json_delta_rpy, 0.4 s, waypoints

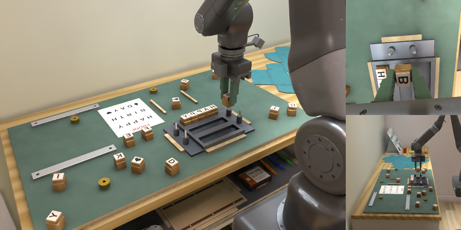R 459 -95 101, 0 -1 -100, -100 -3 0, 26. Base. Camera -143 423 528, 74 -42 -52, -51 -86 -3

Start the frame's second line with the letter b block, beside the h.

{"arm": {"position": {"x": 0.5, "y": 20.6, "z": -14.1}, "rotation": {"roll": 0.3, "pitch": 0.0, "yaw": -1.1}, "grip": 0.00}}
